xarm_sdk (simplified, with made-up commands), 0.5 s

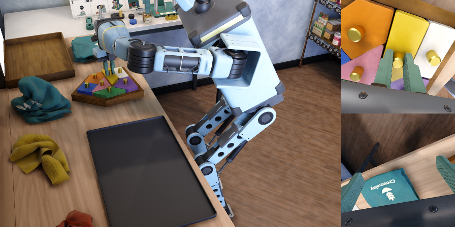R 324 -286 261, 0 0 -100, 0 100 0, 110. L 520 -27 73, -1 0 -100, -92 -39 0, 16. Base. Camera 495 1389 909, -14 -78 -61, -99 17 1
right.set_servo_cartesian([324.1, -285.8, 260.9, -180.0, 0.0, -180.0])
right.set_gripper_position(850)
left.set_servo_cartesian([520.0, -26.8, 73.3, 179.7, 0.3, -67.3])
left.set_gripper_position(127)
base.move(0.0, 0.0, 0.0)

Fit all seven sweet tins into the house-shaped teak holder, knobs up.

left.set_servo_cartesian([519.9, -26.8, 64.6, 179.8, 0.3, -67.4])
left.set_gripper_position(97)
base.move(0.1, 0.0, 0.0)
